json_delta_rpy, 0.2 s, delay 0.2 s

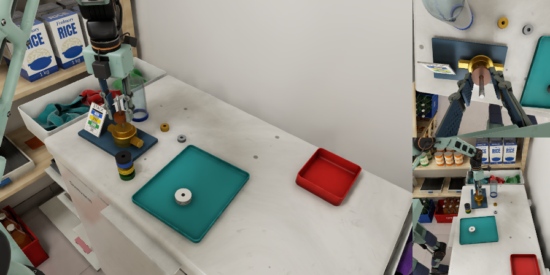R 453 320 116, 0 -1 -100, 46 -89 1, 36. Base. Camera 97 -269 605, 58 48 -66, 65 -76 3

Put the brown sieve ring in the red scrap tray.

{"arm": {"position": {"x": 0.2, "y": -1.4, "z": 33.8}, "grip": 0.19}}
